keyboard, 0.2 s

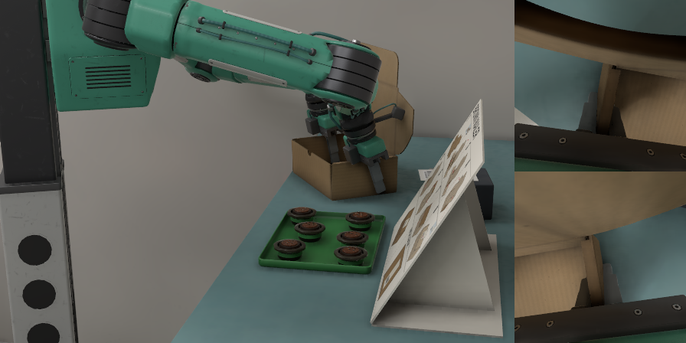R 253 574 1795, 31 94 11, 33 0 -94, 9. L 174 569 2006, 21 98 7, 33 0 -94, 9. Base. Camera 1475, -1 29 96, 100 2 0

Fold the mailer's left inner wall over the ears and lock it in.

R> x5 L> f3 x3
